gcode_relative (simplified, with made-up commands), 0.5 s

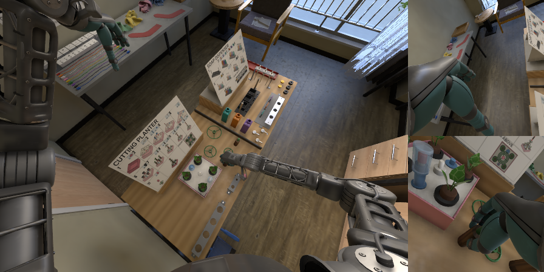R 384 -177 62, 0 0 -100, 69 73 0, 21, tips 15 26 124, 24 61 126, 6 63 125, -10 40 65. L 680 185 600, 0 0 -100, -98 18 0, 96, tips 15 12 123, 21 -106 124, 4 -106 125, -13 -107 122. Base. Head -10 66. Camera 219 -10 894, 40 -7 -91, -17 -99 0

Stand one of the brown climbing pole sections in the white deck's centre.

T1 G91 G1 X3.5 Y8.1 Z49.5 A0.0 B0.0 C0.0 S5.0
T1 M100 (thumb) 0.9 7.4 -3.4
T1 M100 (index) -0.5 -4.6 -1.8
T1 M100 (middle) 0.2 -4.1 -1.7
T1 M100 (ring) 0.0 0.1 -4.2
